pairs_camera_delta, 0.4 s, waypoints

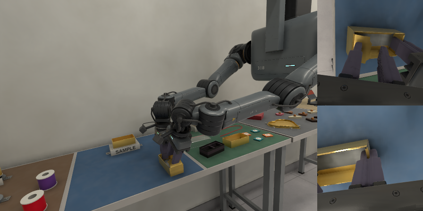R 26 219 708, 5 98 20, -37 -17 91, 3. L 56 194 614, -11 83 55, -37 -55 75, 30. Base. Camera 377, -10 -98 -19

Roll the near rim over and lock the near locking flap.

R: position x=+0 y=+0 z=+0 grip=-2 | L: position x=-3 y=+11 z=+15 rotation rx=-0.4 ry=+0.1 rz=-0.2 | base forward=+0 left=+0 turn_left=+0.0
